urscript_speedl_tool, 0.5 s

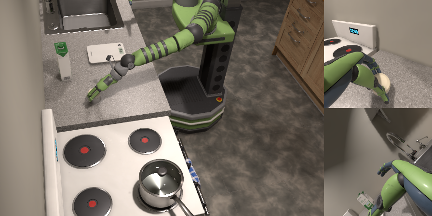R -185 1110 2014, -23 -2 -97, -95 -22 23, 118, tips 15 -28 141, 23 110 144, 6 110 144. L -263 1253 1313, -50 84 21, 44 4 90, 61, tips 17 2 146, 23 -74 143, 6 -74 143. Camera 2214, 5 71 70, 100 -7 0

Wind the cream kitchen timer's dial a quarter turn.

speedl(in_tool([0.000, 0.000, 0.000, 0.00, 0.00, 0.00]), a=5) # right
rq_move(0) # right
set_thumb([0.000, 0.000, 0.000]) # right
set_index([0.000, 0.000, 0.000]) # right
set_middle([0.000, 0.000, 0.000]) # right
speedl(in_tool([0.001, -0.001, 0.003, -0.23, 0.03, 0.38]), a=5) # left
rq_move(155) # left
set_thumb([0.000, 0.000, 0.000]) # left
set_index([0.000, 0.000, 0.000]) # left
set_middle([0.000, 0.000, 0.000]) # left
